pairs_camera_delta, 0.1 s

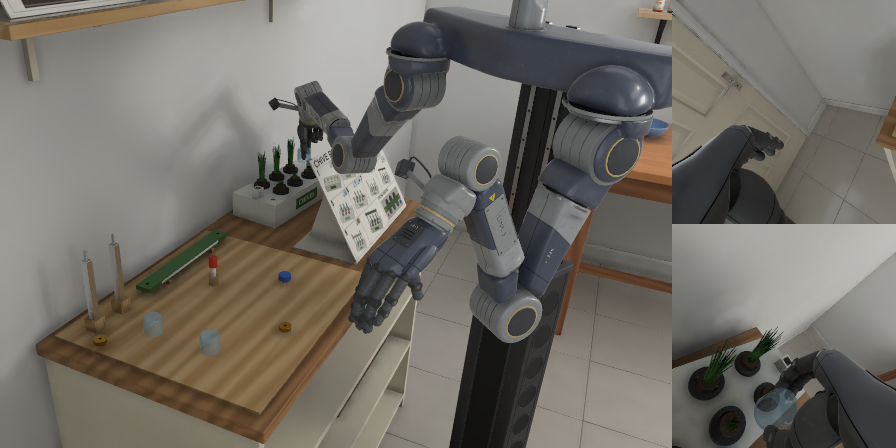R -96 -221 1909, -5 90 44, 4 -44 90, 36, tips 16 21 124, 24 72 125, 7 71 125, -10 41 58, -22 41 52. L 77 119 913, -5 89 45, 81 -23 54, 96, tips 15 12 123, 21 -106 124, 4 -106 125, -13 -107 122, -28 -104 102. Base. Camera 835, 5 -89 -45

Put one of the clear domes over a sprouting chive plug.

R: position x=+10 y=-4 z=+40 rotation rx=+0.5 ry=-1.4 rz=-0.5 grip=-15 thumb thumb_x=+0 thumb_y=+8 thumb_z=-1 index index_x=+0 index_y=-3 index_z=-1 middle middle_x=+0 middle_y=-3 middle_z=-1 ring ring_x=+0 ring_y=-1 ring_z=+0 little little_x=+1 little_y=-1 little_z=+1 | L: position x=+0 y=+0 z=+0 rotation rx=+0.0 ry=+0.0 rz=-0.1 | base forward=+0 left=+0 turn_left=+0.0
